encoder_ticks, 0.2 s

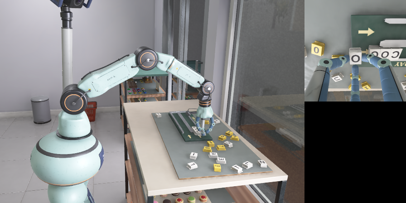R joints -3 52 66 -1 55 -55, 649 28 61, 5 0 -100, 53 85 2, 26, tips 0 -22 146, 21 12 147, -14 8 144. Torso joints 320. Base. Camera 117 -1214 658, 18 93 -31, 98 -19 1
2019,2640,2803,2041,2672,1423,26,0,-22,146,21,12,147,-14,8,144,320,0,0,2048

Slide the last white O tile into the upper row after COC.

2020,2646,2800,2042,2669,1420,10,0,-19,145,17,7,145,-14,8,144,320,0,0,2048
